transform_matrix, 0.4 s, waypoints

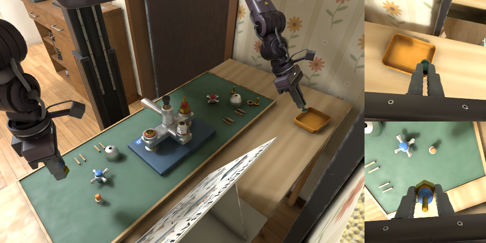R 494 -324 159, 0 0 -100, 97 -23 0, 29. L 676 399 87, 61 16 -78, 24 -97 0, 6. Base. Camera 934 -297 580, -60 45 -66, 62 78 -4
right matrix: 0.233 0.972 -0.003 0.494 0.972 -0.233 0.001 -0.324 0.001 -0.003 -1.000 0.159; gripper: 0.029
left matrix: 0.755 0.244 0.608 0.676 0.188 -0.970 0.156 0.399 0.628 -0.004 -0.778 0.087; gripper: 0.006
base: 0.000 0.000 0.000

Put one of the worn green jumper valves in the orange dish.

right matrix: 0.233 0.972 -0.003 0.494 0.972 -0.233 0.003 -0.324 0.002 -0.003 -1.000 0.160; gripper: 0.001
left matrix: 0.694 0.359 0.624 0.689 0.265 -0.933 0.242 0.423 0.669 -0.002 -0.743 0.070; gripper: 0.000
